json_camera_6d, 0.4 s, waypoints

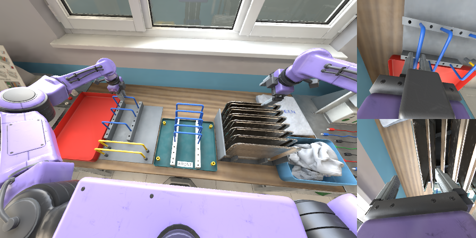R 410 -119 565, 3 24 97, -9 97 -24, 94. L -352 -139 756, 0 53 85, -9 84 -53, 20. Base. Head 5 58. Camera 1531, 0 -53 -85
{"right": {"position": [0.410, -0.119, 0.565], "rotation": [0.996, 0.078, -0.052, -0.088, 0.967, -0.239], "gripper": 0.094}, "left": {"position": [-0.352, -0.139, 0.756], "rotation": [0.996, 0.075, -0.051, -0.090, 0.844, -0.528], "gripper": 0.020}, "base": [0.000, 0.000, 0.000], "head": [0.086, 1.012]}

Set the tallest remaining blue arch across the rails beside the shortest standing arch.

{"right": {"position": [0.410, -0.119, 0.565], "rotation": [0.996, 0.078, -0.052, -0.088, 0.967, -0.239], "gripper": 0.094}, "left": {"position": [-0.352, -0.137, 0.759], "rotation": [0.996, 0.076, -0.051, -0.091, 0.845, -0.526], "gripper": 0.020}, "base": [0.000, 0.000, 0.000], "head": [0.086, 1.011]}
